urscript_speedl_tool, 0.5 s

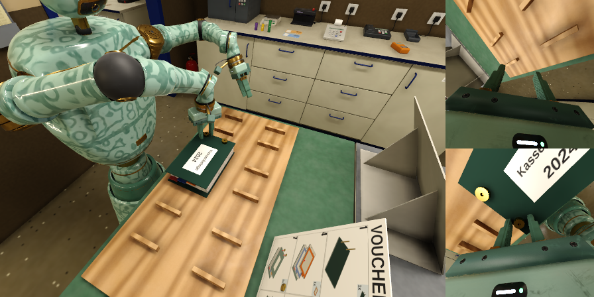R -57 531 597, -1 100 -1, -87 -1 -50, 33. L 108 457 769, 40 84 -37, -17 47 87, 59. Base. Camera 609, 1 72 70, 100 -2 0

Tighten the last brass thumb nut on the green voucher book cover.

speedl(in_tool([0.000, 0.000, 0.001, 0.01, 0.00, -1.02]), a=5) # right
rq_move(179) # right
speedl(in_tool([0.000, 0.000, 0.000, 0.00, 0.00, 0.00]), a=5) # left
rq_move(117) # left
set_base([0.000, 0.000, 0.000])
